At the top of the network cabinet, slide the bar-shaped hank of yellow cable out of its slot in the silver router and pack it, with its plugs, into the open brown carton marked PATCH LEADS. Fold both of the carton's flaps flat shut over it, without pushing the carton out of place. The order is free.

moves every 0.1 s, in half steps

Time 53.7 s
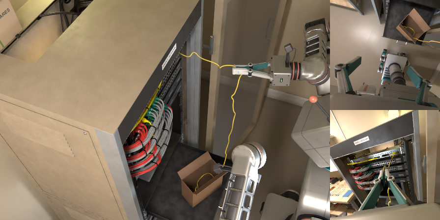C552 R554722473402508517517507598002e647738538 L550788385500600500541500591144e530756310

R559494479e526482493
R555496481e513490495
R538498487
hold
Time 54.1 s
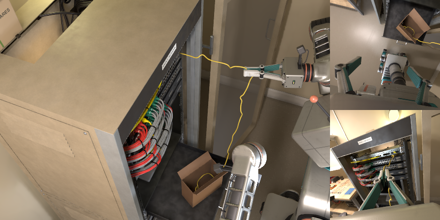C552 R563721469402508517517507598002e650736537 L551788385500600500541500591144e530756310

hold
hold
hold
hold
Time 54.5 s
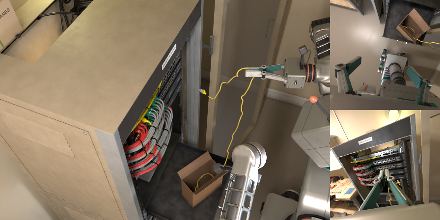C552 R564721469402509517517507598002e650736537 L551788385500600500541500591144e530756310

hold
hold
hold
hold
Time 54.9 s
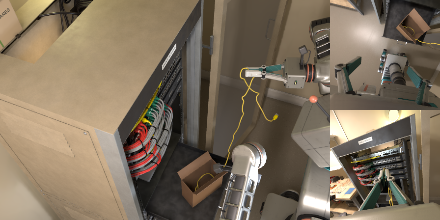C552 R564721469402509517517507598002e650736537 L551788385500600500541500591144e530756310

hold
hold
hold
hold
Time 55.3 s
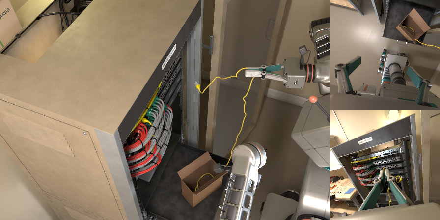C552 R564721469402509517517507598002e650736537 L551788385500600500541500591144e530756310

hold
hold
hold
hold
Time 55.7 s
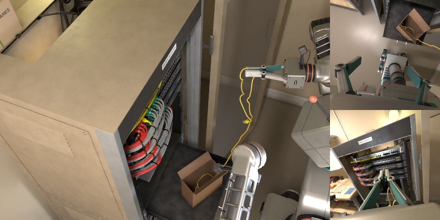C552 R564721469402509517517507598002e650736537 L551788385500600500541500591144e530756310

hold
hold
hold
hold
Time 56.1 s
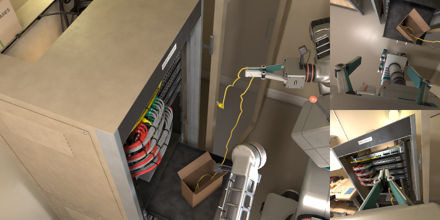C552 R564721469402509517517507598002e650736537 L551788385500600500541500591144e530756310

hold
hold
hold
hold
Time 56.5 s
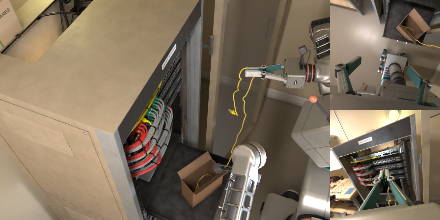C552 R564721469402509517517507598002e650736537 L551788385500600500541500591144e530756310

hold
hold
hold
hold
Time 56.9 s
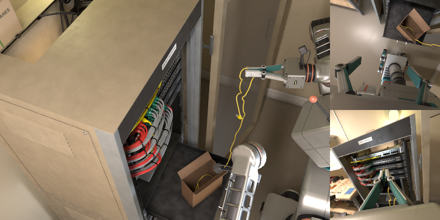C552 R564721469402509517517507598002e650736537 L551788385500600500541500591144e530756310

hold
hold
hold
hold
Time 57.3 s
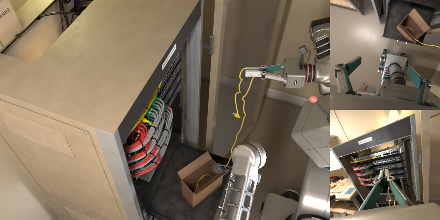C552 R564721469402509517517507598002e650736537 L551788385500600500541500591144e530756310

hold
hold
hold
hold
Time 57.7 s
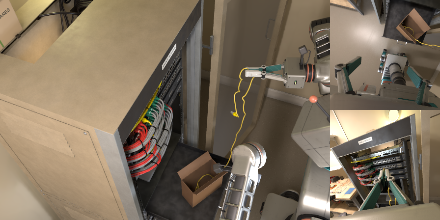C552 R564721469402509517517507598002e650736537 L551788385500600500541500591144e530756310

hold
hold
hold
hold
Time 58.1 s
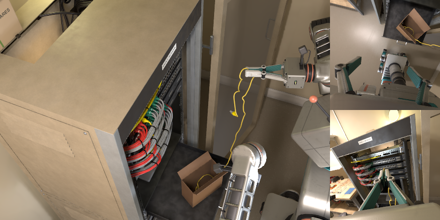C552 R564721469402509517517507598002e650736537 L551788385500600500541500591144e530756310

hold
hold
hold
hold
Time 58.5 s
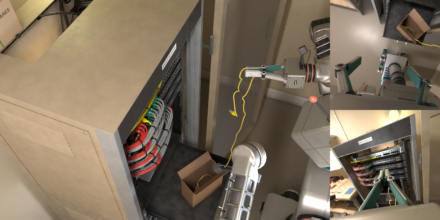C552 R564721469402509517517507598002e650736537 L551788385500600500541500591144e530756310

hold
hold
hold
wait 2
R468500478511500490500
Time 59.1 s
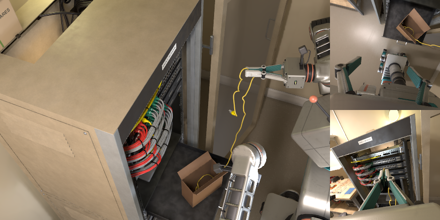C552 R564721469402509517517507598002e650736537 L551788385500600500541500591144e530756310

R439500455523498479500
R410500434533498472500
R399502426536496470500
R399500426536494470500
